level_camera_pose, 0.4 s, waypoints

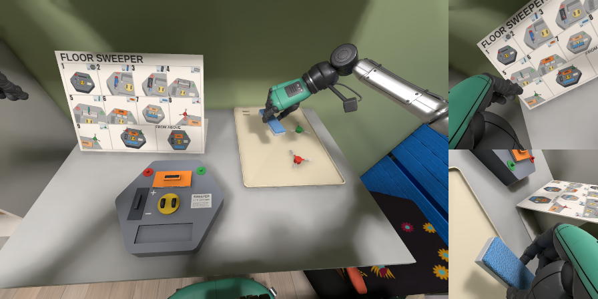R 162 334 428, -11 94 33, -96 -2 -29, 18, tips 15 24 125, 15 70 125, 6 44 66, -9 40 58, -21 40 53. L -353 164 210, 0 100 0, 13 0 -99, 96, tips 15 12 123, 21 -106 124, 4 -106 125, -13 -107 122, -28 -104 102. Base. Head -7 37. Camera 448, 2 75 66, 100 -2 0
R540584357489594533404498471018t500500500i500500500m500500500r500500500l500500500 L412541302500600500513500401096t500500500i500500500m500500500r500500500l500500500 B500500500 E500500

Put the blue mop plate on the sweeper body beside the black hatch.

R520584335475594524426498433004t501512498i501489498m500500498l500501498 L412541302500600500512500401096
